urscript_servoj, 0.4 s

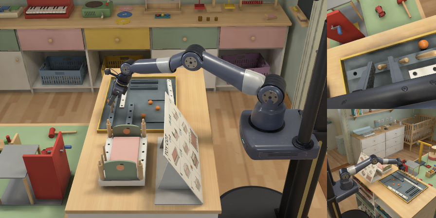R joints 20 78 24 12 49 -24, 804 -229 98, 50 -1 -87, -2 -100 0, 30. Torso joints 589. Base. Camera 509 1391 1196, 1 -81 -58, -100 0 -2
servoj([0.3457, 1.3674, 0.4275, 0.2136, 0.8622, -0.4242])
rq_move(186)
set_torso([0.589])
set_base([0.000, 0.000, 0.0000])

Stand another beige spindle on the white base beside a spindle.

servoj([0.3474, 1.3682, 0.4287, 0.2245, 0.8596, -0.4295])
rq_move(255)
